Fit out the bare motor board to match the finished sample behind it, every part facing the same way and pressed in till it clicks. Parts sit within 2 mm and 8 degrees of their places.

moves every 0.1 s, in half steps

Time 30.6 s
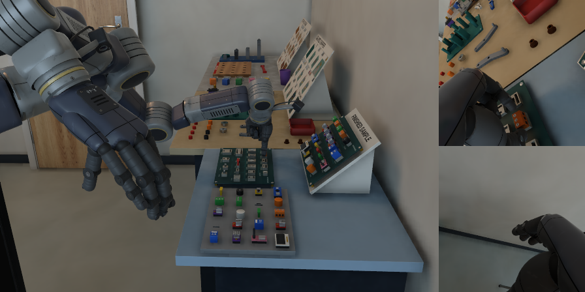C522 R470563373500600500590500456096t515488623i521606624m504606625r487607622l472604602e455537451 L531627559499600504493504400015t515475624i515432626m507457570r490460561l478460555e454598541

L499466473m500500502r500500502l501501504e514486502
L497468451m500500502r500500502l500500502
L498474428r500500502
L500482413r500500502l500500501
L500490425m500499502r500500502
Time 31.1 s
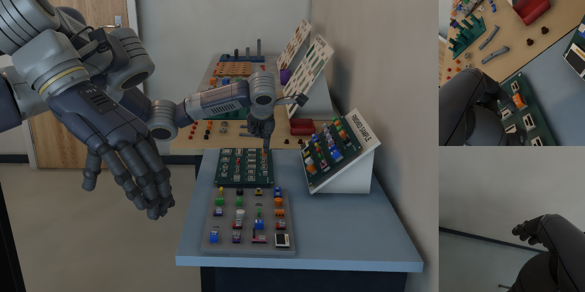C522 R470563373500600500590500456096t515488623i521606624m504606625r487607622l472604602e455537451 L531620544499600504493504400015t515475624i515432626m506457573r490460565l478461559e459596537

L501494443m500499501
L501494452500502500500e512520445
L500496453e507534414
L499498436e503534393
L498498415e504524380
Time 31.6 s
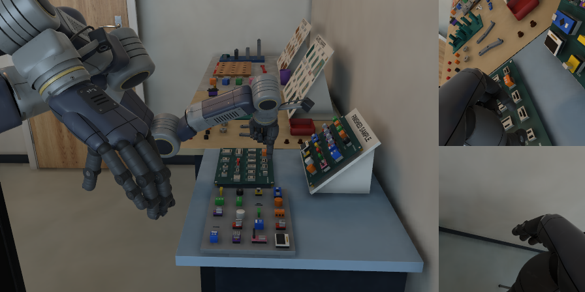C522 R470563373500600500590500456096t515488623i521606624m504606625r487607622l472604602e455537451 L532619529499600504492504400016t515475624i515432626m506457574r490460566l479461560e461602519

L499502402e503512385
L498502399e500500398
L500504401e499492411
L501506402e499488423
L501510409e499486439
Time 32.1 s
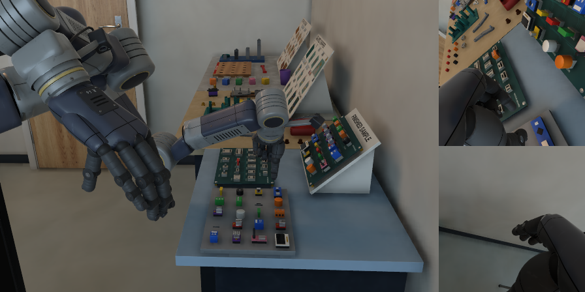C522 R470563372500600500590500456096t515488623i521606624m504606625r487607622l472604602e455537451 L532620501499600505492505400016t515475624i515432626m506457574r490460566l479461560e461602491

L499512421e498486449
L499514439e497488463
L499518457
L500514479
L498506493498500499500
